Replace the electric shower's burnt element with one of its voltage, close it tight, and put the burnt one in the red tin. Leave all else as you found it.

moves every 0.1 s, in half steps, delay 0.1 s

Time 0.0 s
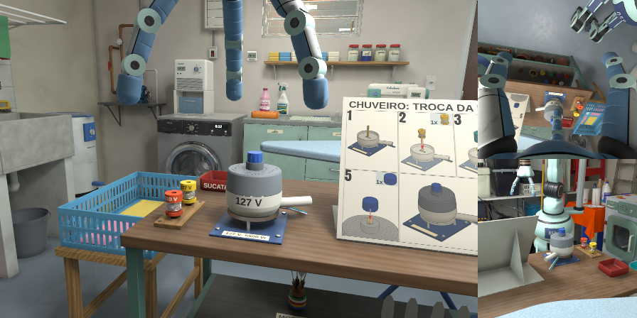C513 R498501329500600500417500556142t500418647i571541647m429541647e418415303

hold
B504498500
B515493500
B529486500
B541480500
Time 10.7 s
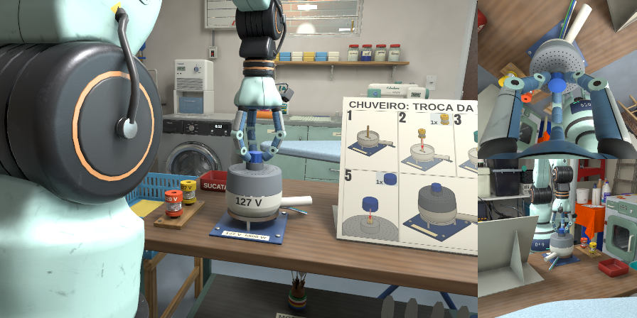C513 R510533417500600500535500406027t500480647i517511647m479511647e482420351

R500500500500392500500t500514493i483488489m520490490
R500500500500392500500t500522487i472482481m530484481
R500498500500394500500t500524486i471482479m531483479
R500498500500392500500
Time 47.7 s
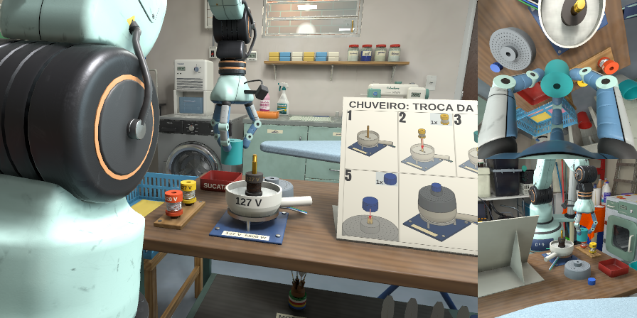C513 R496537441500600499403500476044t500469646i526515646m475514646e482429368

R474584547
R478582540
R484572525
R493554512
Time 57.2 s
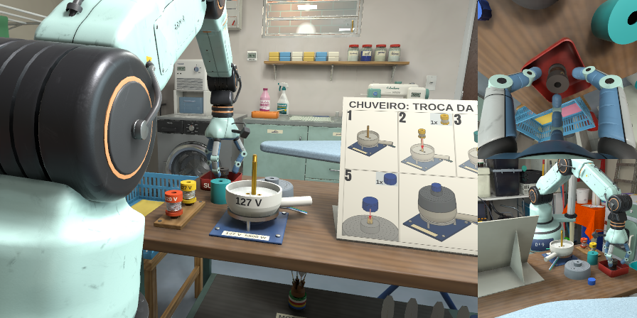C513 R490558479500600500403500476057t500463646i531518646m468518646e481460400

hold
R500498500
R500494500
R500480500
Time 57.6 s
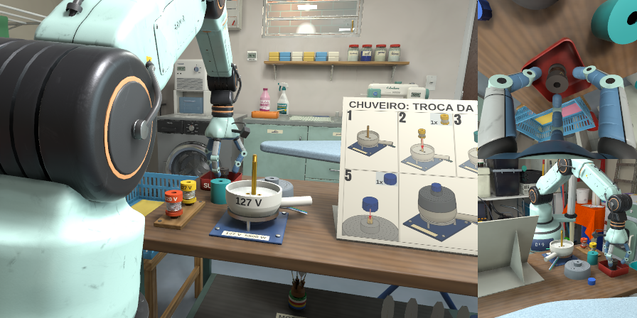C513 R490557479500600500403500476057t500463646i532518646m468518646e481460399

R498464499
R497446496
R495438488
R486448463
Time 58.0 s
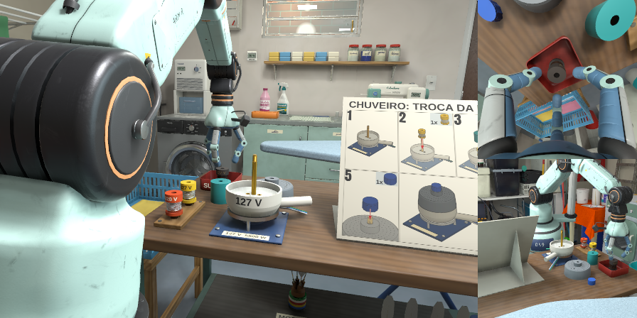C513 R490547478500600500403500476057t500463646i532518646m468518646e481454396

R476464436
R467484418
R463496409
R462506406
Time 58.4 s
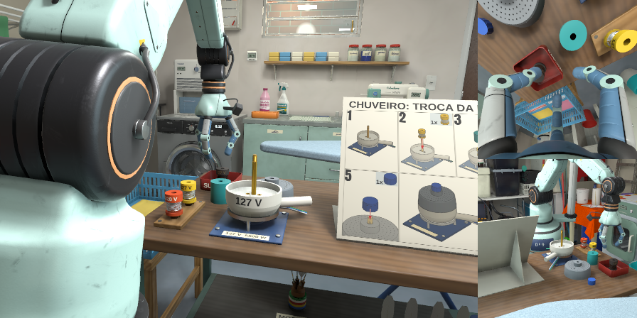C513 R483542461500600500403500476057t500463646i532518646m468518646e478439383

R463512409
R465516410
R467518418
R475514438
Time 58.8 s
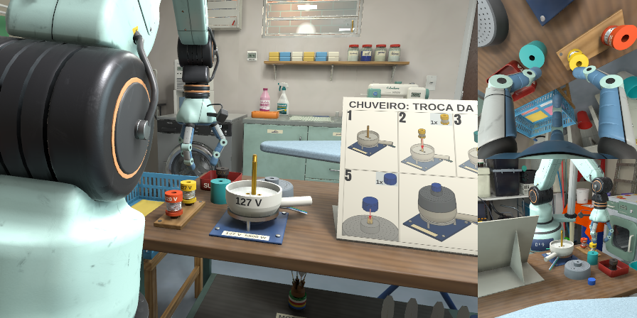C513 R475545441500600501403500476057t500463646i532518646m468518646e476430372

R483510456
R491506479
R498502495
hold
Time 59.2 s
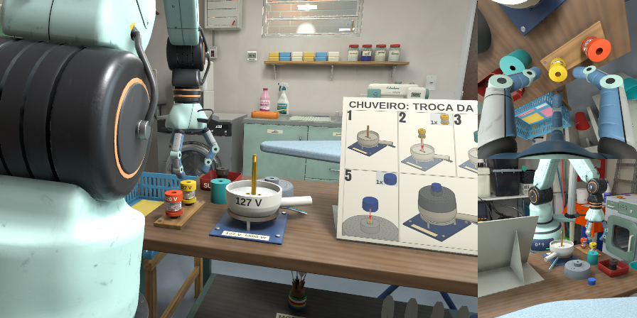C513 R473547436500600500403500476057t500463646i532518646m468518646e475428369

hold
R500512500t500504500i496498500m504498500
R498526499
R498532499t500504500m504498500
R498532499t500504500i497498500m504498500
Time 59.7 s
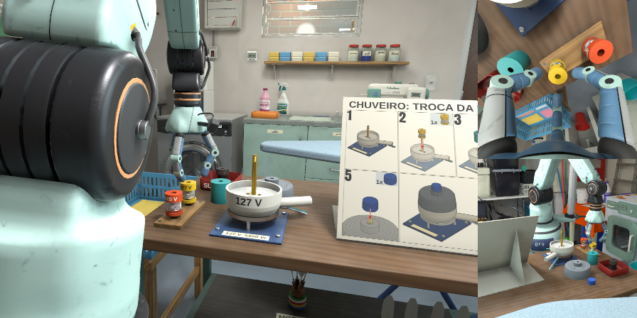C513 R473551435500600500403500476050t500467646i529517646m471516646e475429371

R500524500t500504500i497498500m504498500
R500514500t500504500i497498500m504498500
R500506500t500504500i497498500m504498500
Rt500504500i497498500m504498500
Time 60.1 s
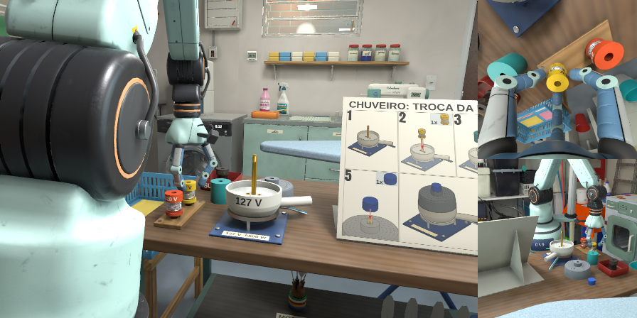C513 R473555435500600500403500476042t500471646i526515646m475514646e476431373

Rt500504500i497498500m504498500
Rt500504500i497498500m504498500
Rt500504500i497498500m504498500
R500496500t500499500i499500500m501499500
